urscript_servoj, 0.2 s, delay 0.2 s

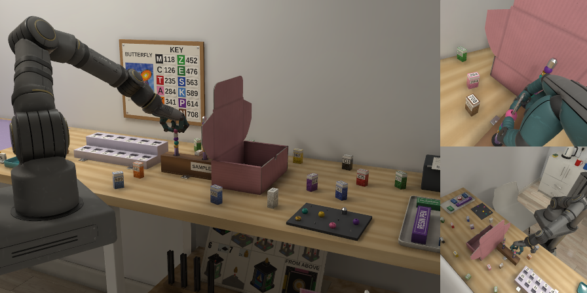R joints -83 41 -55 100 -8 28 104, 520 253 126, 31 29 -90, 69 -73 0, 4, tips 15 26 91, 16 49 92, 5 38 53. Torso joints 502. Base. Camera -170 -1005 498, 54 80 -28, 83 -56 -1
servoj([-1.4404, 0.7230, -0.9631, 1.7535, -0.1415, 0.4903, 1.8226])
rq_move(241)
set_thumb([0.015, 0.026, 0.091])
set_index([0.016, 0.049, 0.092])
set_middle([0.005, 0.038, 0.053])
set_torso([0.502])
set_base([0.000, 0.000, 0.0000])

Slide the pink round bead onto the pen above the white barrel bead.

servoj([-1.4405, 0.7253, -0.9619, 1.7555, -0.1408, 0.4867, 1.8239])
rq_move(223)
set_thumb([0.014, 0.021, 0.091])
set_index([0.015, 0.054, 0.091])
set_middle([0.005, 0.038, 0.052])
set_base([0.000, 0.000, 0.0001])
